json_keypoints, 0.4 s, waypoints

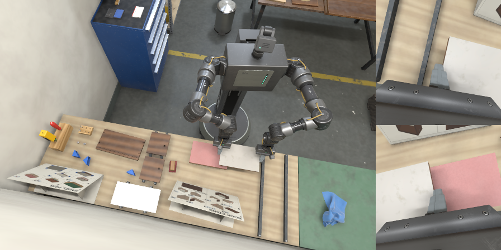R 539 -189 118, 42 -8 -90, -16 -99 1, 0. L 585 84 116, 41 -4 -91, -15 -99 -2, 0. Base. Camera 954 -408 1518, -40 1 -92, -1 100 1
{"right": {"points": [488.7, -178.9, 226.3, 540.5, -178.8, 117.6, 537.3, -198.5, 117.9]}, "left": {"points": [535.6, 89.6, 225.6, 583.3, 74.4, 116.2, 586.4, 94.2, 116.6]}, "base": [0.0, 0.0, 0.000]}

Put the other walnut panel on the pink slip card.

{"right": {"points": [475.5, -269.0, 229.3, 527.2, -266.6, 120.6, 524.2, -286.5, 120.6]}, "left": {"points": [519.5, -8.8, 228.2, 568.7, -26.5, 119.7, 571.6, -6.4, 119.6]}, "base": [0.1, 0.0, 0.000]}
